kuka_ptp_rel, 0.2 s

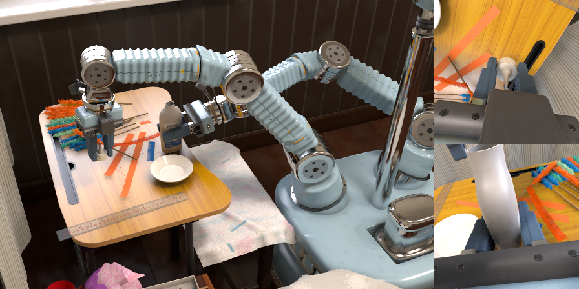R joints -45 78 57 73 45 -18 77, 213 558 62, 0 98 -21, 100 0 0, 34. L joints 79 11 -2 54 -3 90 111, 122 743 112, 1 9 -100, -22 97 8, 29. Torso joints 177. Camera -909 876 894, 74 -31 -60, -38 -93 1

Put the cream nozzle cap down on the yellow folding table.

R: PTP_REL {A1 -0.49, A2 -0.98, A3 -0.80, A4 -0.42, A5 1.69, A6 0.64, A7 -0.48}
R: GRIP(30.2)
L: PTP_REL {A1 0.31, A2 2.74, A3 -0.70, A4 2.71, A5 0.23, A6 -2.80, A7 -2.25}
L: GRIP(0.0)
